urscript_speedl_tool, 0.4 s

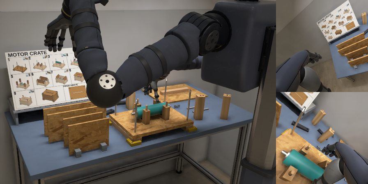R 94 566 1474, 5 100 3, -50 0 87, 91, tips 15 -6 125, 21 100 126, 4 100 126, -13 100 121, -28 100 105. L -225 243 1015, 0 100 0, 69 0 -72, 96, tips 15 12 123, 21 -106 124, 4 -106 125, -13 -107 122, -28 -104 102. Base. Camera 737, 2 35 94, 100 -4 0

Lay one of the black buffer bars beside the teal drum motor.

speedl(in_tool([0.000, 0.000, 0.000, 0.00, 0.00, 0.00]), a=5) # right
rq_move(1) # right
set_thumb([0.000, -0.014, -0.003]) # right
set_index([0.008, 0.016, -0.003]) # right
set_middle([0.005, 0.016, -0.001]) # right
set_ring([0.006, -0.149, -0.117]) # right
set_little([0.019, -0.157, -0.067]) # right
speedl(in_tool([0.000, 0.000, 0.000, 0.00, 0.00, 0.00]), a=5) # left
rq_move(0) # left
set_thumb([0.000, 0.000, 0.000]) # left
set_index([0.000, 0.000, 0.000]) # left
set_middle([0.000, 0.000, 0.000]) # left
set_ring([0.000, 0.000, 0.000]) # left
set_little([0.000, 0.000, 0.000]) # left
set_base([0.000, 0.000, 0.000])
